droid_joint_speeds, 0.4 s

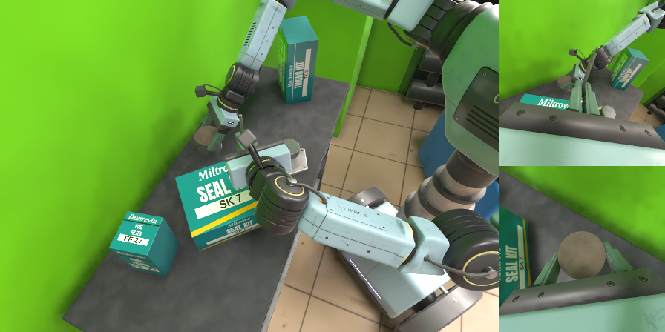R joints -58 118 20 98 -130 23 75, 513 -473 46, 60 -7 -80, -13 -99 -1, 75. L joints 63 -16 -39 50 -87 66 -62, 495 -248 242, -16 -95 -26, -99 17 0, 4. Torso joints 229. Camera 658 139 700, -24 -55 -80, -87 48 -7

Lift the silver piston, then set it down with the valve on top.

[0.25, 0.04, -0.19, 0.12, 0.04, -0.04, -0.05, 0.41, -0.03, -0.02, 0.07, 0.02, -0.08, 0.04, 0.01, 1.00, 0.000]
